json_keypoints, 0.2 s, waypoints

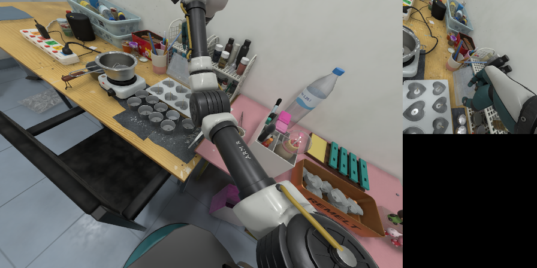R 737 -410 193, 3 -1 -100, 97 -23 4, 17, tips 15 24 125, 15 69 126, 7 43 74, -10 41 66, -22 39 59. Base. Head -38 36. Camera 231 -57 429, 39 -49 -78, -57 -79 21
{"arm": {"points": [732.8, -409.0, 313.4, 718.9, -406.3, 192.8, 754.8, -414.6, 194.1], "thumb": [14.9, 24.4, 124.5], "index": [15.0, 69.4, 125.5], "middle": [6.5, 43.2, 74.1], "ring": [-10.0, 40.7, 65.8], "little": [-21.6, 39.3, 59.3]}, "base": [0.0, 0.0, 0.000], "head": [-0.661, 0.628]}

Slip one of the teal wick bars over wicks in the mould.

{"arm": {"points": [703.8, -432.5, 361.1, 691.9, -435.1, 240.3, 728.6, -439.6, 242.5], "thumb": [14.9, 24.5, 124.5], "index": [14.7, 69.5, 125.3], "middle": [6.4, 43.3, 73.7], "ring": [-10.0, 40.7, 65.9], "little": [-21.0, 39.4, 58.7]}, "base": [0.1, 0.0, 0.000]}
